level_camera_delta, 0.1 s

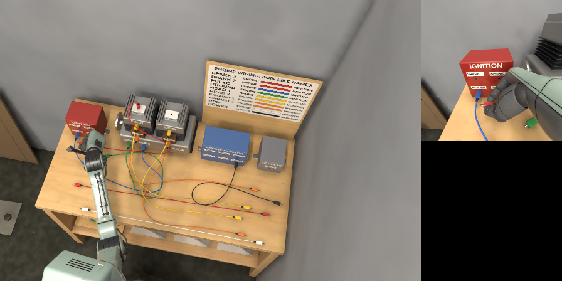R -465 1691 796, -58 79 22, 39 4 92, 2, tips 20 40 149, 21 69 151, 8 54 78, -14 51 70. Base. Camera 1746, 5 90 44, 100 -6 0

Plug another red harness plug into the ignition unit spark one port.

R499498497499505502498t500512497i502488496m500499501r500500500 B500500500
